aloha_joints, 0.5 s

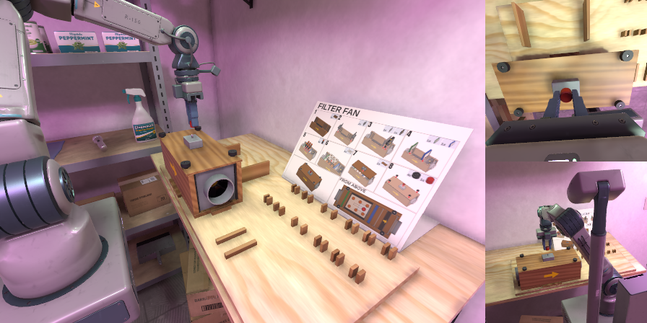R joints 90 -30 100 107 31 70 3, 436 215 237, 0 0 -100, -4 -100 0, 23. Torso joints 591. Base. Camera 210 -458 416, 46 78 -42, 85 -53 -4
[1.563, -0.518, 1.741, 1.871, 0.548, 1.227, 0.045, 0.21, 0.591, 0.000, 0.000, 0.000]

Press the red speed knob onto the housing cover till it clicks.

[1.536, -0.520, 1.741, 1.916, 0.559, 1.190, 0.046, 0.00, 0.591, 0.000, 0.000, 0.000]
